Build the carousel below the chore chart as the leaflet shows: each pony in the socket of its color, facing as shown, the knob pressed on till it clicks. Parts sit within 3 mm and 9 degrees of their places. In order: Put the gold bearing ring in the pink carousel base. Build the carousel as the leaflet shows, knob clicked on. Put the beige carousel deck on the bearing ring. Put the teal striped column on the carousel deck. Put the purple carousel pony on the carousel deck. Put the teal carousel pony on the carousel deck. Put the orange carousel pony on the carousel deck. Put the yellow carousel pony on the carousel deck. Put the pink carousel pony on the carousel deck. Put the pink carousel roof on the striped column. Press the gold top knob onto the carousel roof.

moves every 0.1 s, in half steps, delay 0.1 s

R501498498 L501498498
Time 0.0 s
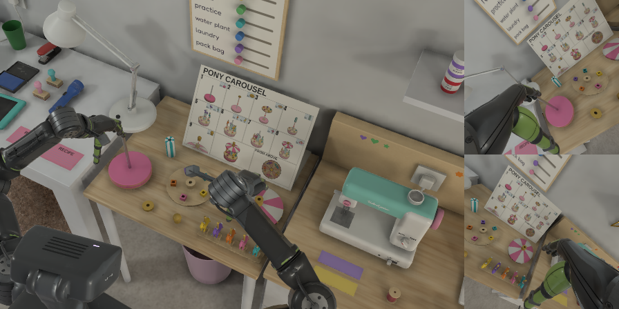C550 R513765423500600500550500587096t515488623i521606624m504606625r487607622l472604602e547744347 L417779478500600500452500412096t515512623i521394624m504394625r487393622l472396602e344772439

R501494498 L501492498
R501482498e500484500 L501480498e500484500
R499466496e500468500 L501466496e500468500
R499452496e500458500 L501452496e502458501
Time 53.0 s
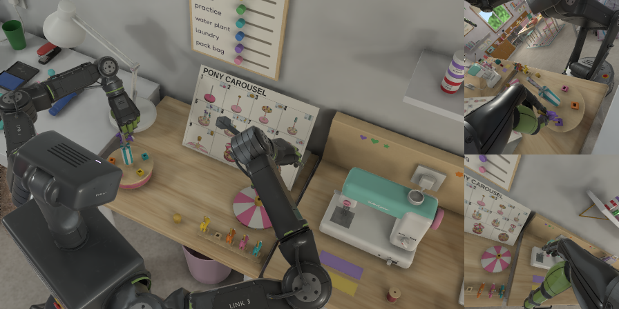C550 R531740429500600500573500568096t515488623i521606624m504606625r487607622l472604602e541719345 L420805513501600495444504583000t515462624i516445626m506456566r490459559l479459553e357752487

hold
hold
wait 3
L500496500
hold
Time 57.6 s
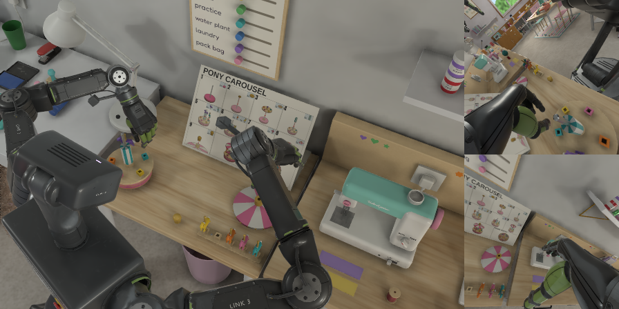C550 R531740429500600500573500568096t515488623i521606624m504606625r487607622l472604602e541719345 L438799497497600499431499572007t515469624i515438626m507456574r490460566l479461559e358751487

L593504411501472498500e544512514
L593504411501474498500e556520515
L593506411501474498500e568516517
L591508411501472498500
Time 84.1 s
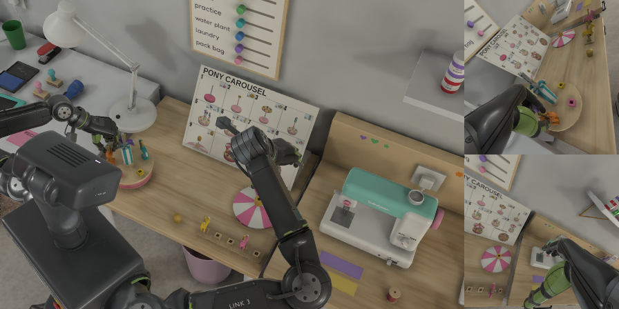C550 R531740429500600500573500568096t515488623i521606624m504606625r487607622l472604602e541719346 L409811501502600497403501475009t515471625i515439626m506456568r490459561l479460554e323751457

Lm500500502l500500502
Lm500500502r500500502
L501490498m500500502l500500502
L501476498499500502500
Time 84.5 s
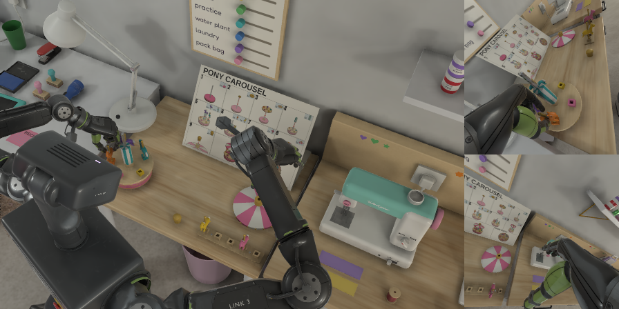C550 R531740429500600500573500568096t515488623i521606624m504606625r487607622l472604602e541719346 L409811501502600497403501475007t515469624i515437625m507456573r490460565l478460557e323751457

L501460498l500500502
L501450498
L492452490
L478466475499500502500e484520469
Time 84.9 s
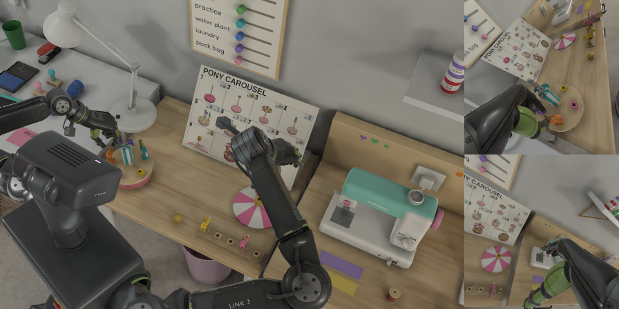C550 R531740429500600500573500568096t515488623i521606624m504606625r487607622l472604602e541719346 L409803501501600497403501475007t515469624i515437625m507456574r490460566l478460559e323751457

L461484460l501501501
L451500451
L453506454
L466506466
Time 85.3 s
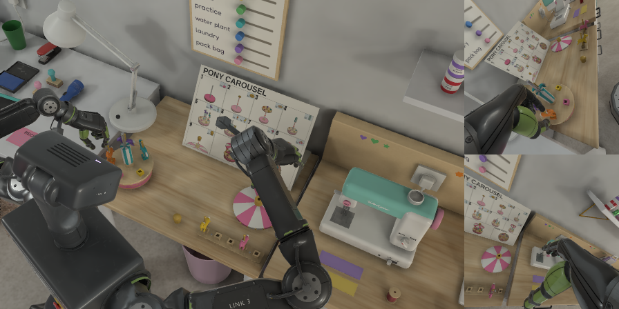C550 R531740429500600500573500568096t515488623i521606624m504606625r487607622l472604602e541719346 L401799494501600497403500475007t515469624i515437625m507456574r490460566l479461560e318755446

L482504481
L494500492
hold
hold
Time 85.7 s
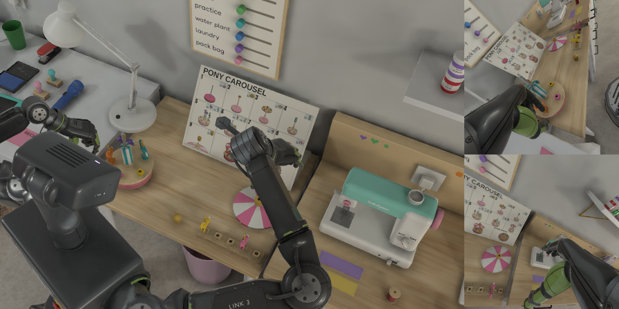C550 R531740429500600500573500568096t515488623i521606624m504606625r487607622l472604602e541719346 L396801489501600497403500475007t515469624i515437625m507456574r490460566l479461560e315757439

hold
B500496500
B500486501
B501471501
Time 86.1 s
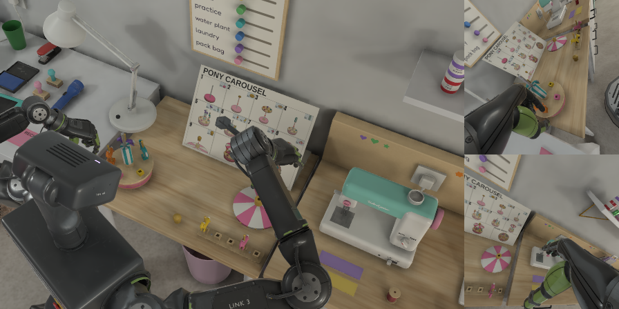C550 R531740428500600500573500568096t515488623i521606624m504606625r487607622l472604602e541719345 L397801489501600496403500475007t515469624i515437625m507456574r490460566l479461560e316757438

B501458501
B501448502
B501444502
B501444502
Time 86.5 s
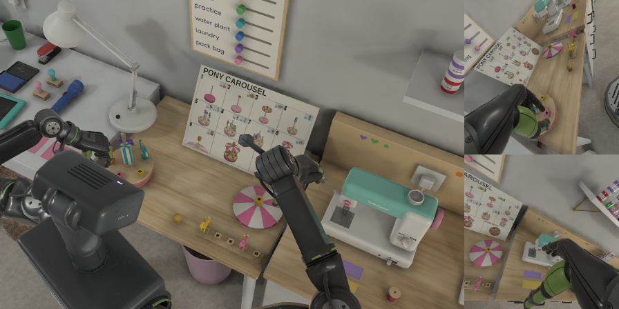C550 R545740414500600500573500569096t515488623i521606624m504606625r487607622l472604602e554720333 L410800474500600497403500474007t515469624i515437625m507456574r490460566l479461560e327756426

B501449502
B501459502
B500472501
B500487500
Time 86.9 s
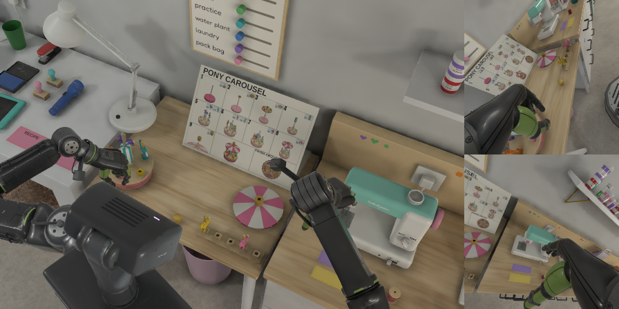C550 R560740400500600500572500569096t515488623i521606624m504606625r487607622l472604602e569719319 L425800459500600497404499474007t515469624i515437625m507456574r490460566l479461560e343757410

hold
hold
hold
hold
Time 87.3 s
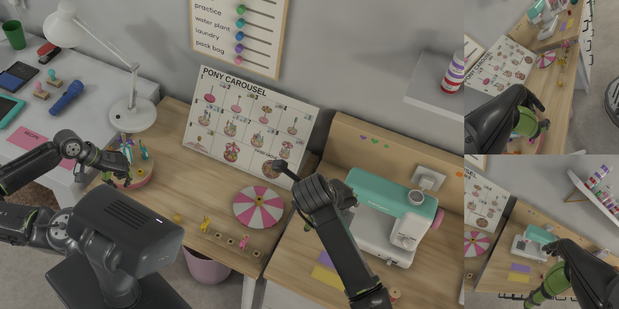C550 R560740400500600500572500569096t515488623i521606624m504606625r487607622l472604602e571719317 L425801459501600497404500474007t515469624i515437625m507456574r490460566l479461560e345757407

hold
hold
hold
hold
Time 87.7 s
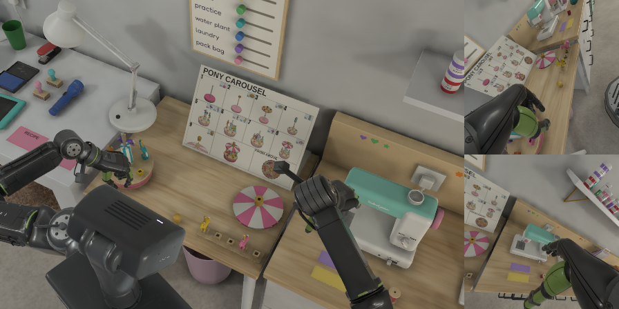C550 R560740399500600500572500569096t515488623i521606624m504606625r487607622l472604602e571719317 L425800458500600497404500474007t515469624i515437625m507456574r490460566l479461560e345757407

R501498498 L514498495500508500500
L529500491500516500500
L549500489502528501500
L568502486502538499500
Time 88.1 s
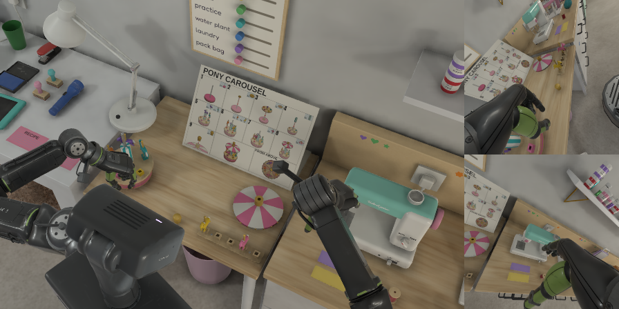C550 R560740399500600500572500569096t515488623i521606624m504606625r487607622l472604602e571719316 L429801458500600497402500482007t515469624i515437625m507456574r490460566l479461560e346756411

L586504482501548498500
L597504479500554500500
L601504478502558501500
L602504476502560499500
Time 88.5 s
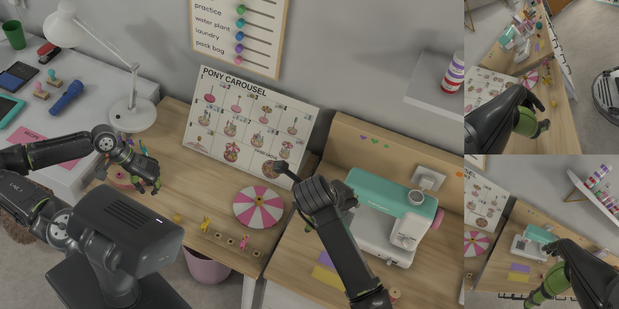C550 R560740399500600500572500569096t515488623i521606624m504606625r487607622l472604602e571719316 L449802454499600498402500520007t515469624i515437625m507456574r490460566l479461560e355749431

L600504476501558498500
L598504477501556498500e620448585
L586504480503550497500
L571500484503542497500
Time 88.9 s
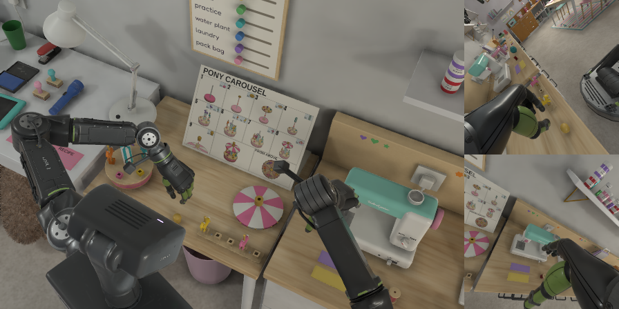C550 R561740400500600500572500569096t515488623i521606624m504606625r487607622l472604602e571719316 L470804450499600499420500560007t515469624i515437625m507456574r490460566l479461560e379738453

L550500485501530498500
L532498490501518498500
R499498498 L514498494501508498500
hold
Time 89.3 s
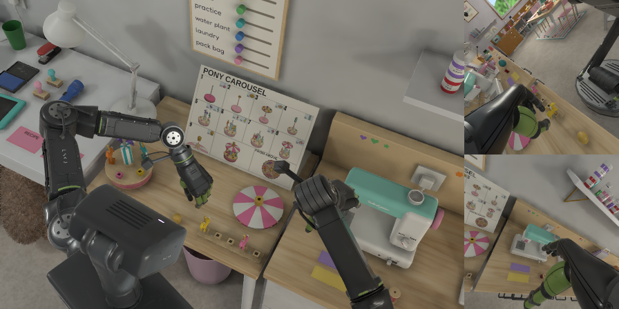C550 R561740399500600500572500569096t515488623i521606624m504606625r487607622l472604602e571719316 L480804448500600500434500575007t515469624i515437625m507456574r490460566l479461560e395734460

L499498498500500500500
hold
L501500496
L511510491
L522520481
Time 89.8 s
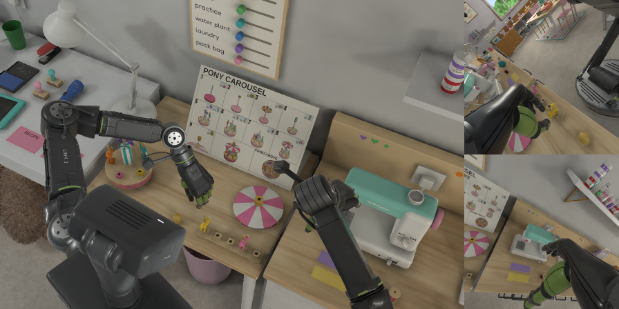C550 R561740400500600500572500569096t515488623i521606624m504606625r487607622l472604602e571719316 L481805447500600500434500575007t515469624i515437625m507456574r490460566l479461560e397734461

L532532475
L534540474
L522544481
L508544492
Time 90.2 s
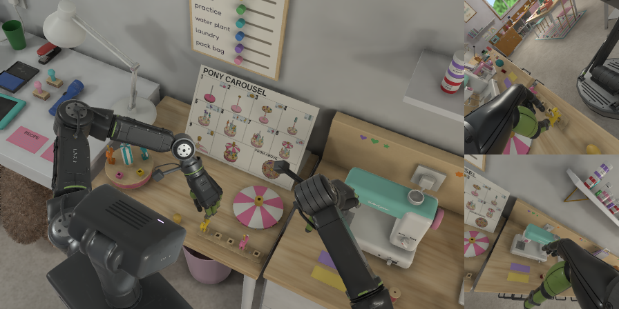C550 R561740400500600500572500569096t515488623i521606624m504606625r487607622l472604602e571719316 L488812443500600500434500575007t515469624i515437625m507456574r490460566l479461560e404736462

L501540498e520512503
L499532498
L499518498
hold
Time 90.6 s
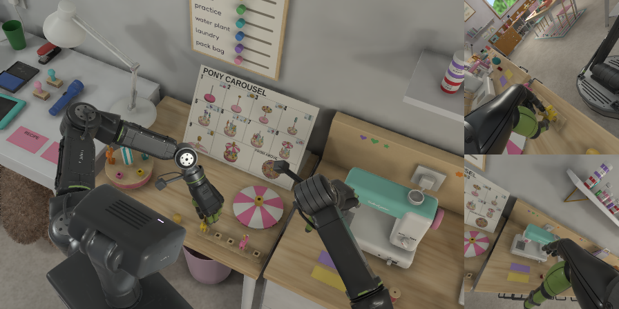C550 R561740400500600500572500569096t515488623i521606624m504606625r487607622l472604602e571719316 L488821442500600500434500575007t515469624i515437625m507456574r490460566l479461560e408738463

hold
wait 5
Lt500496500i500504500
hold
Lt500496500i501505500
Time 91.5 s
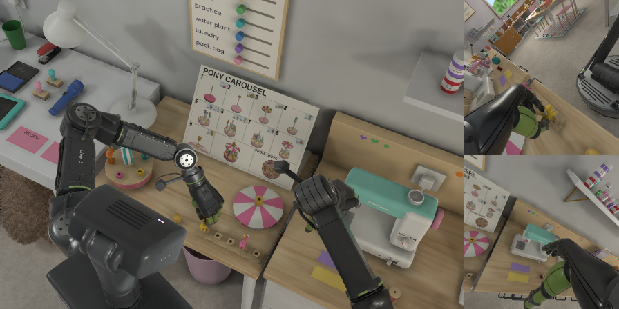C550 R561740399500600500572500569096t515488623i521606624m504606625r487607622l472604602e571719316 L488821442500600500434500575007t515469624i515438625m507456574r490460566l479461560e408739463

Lt500496500i501505500
Lt500496500i501505500
Lt500496500i500505500
Lt500496500i500505500
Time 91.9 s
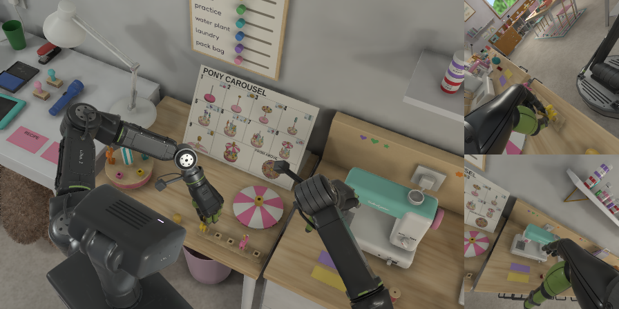C550 R561740399500600500572500569096t515488623i521606624m504606625r487607622l472604602e571719316 L488821442500600500434500575000t515463624i516444626m507456574r490460566l479461560e408739463

Lt500498499i500503499
Lt501495498i501506497m500500497r500500497l500500498
hold
Lt501490498i501507498m500500497l501500497
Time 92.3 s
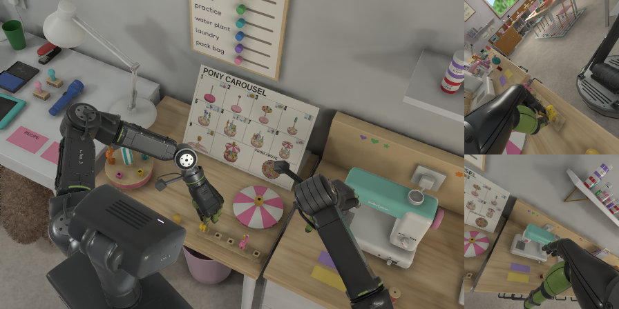C550 R561740399500600500572500569096t515488623i521606624m504606625r487607622l472604602e571719316 L488821442500600500434500575000t515463625i516446626m507456574r490460565l479461559e408739463

Lm500500497r500500497l501500497
Lt500492498i501508498m500500497
hold
Li501509497m500500497r499499498l500499499
